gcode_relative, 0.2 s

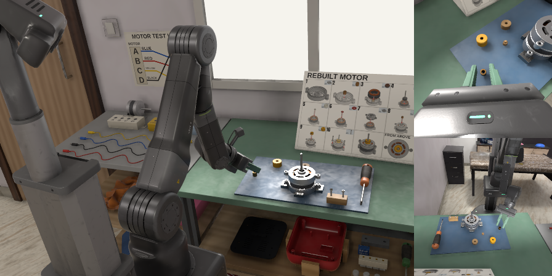R 573 -38 42, 64 -36 -68, -49 -87 0, 28. Base. Camera -550 -576 813, 75 48 -45, 48 -87 -13

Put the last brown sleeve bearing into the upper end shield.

G91 G1 X0.7 Y-0.2 Z-6.5
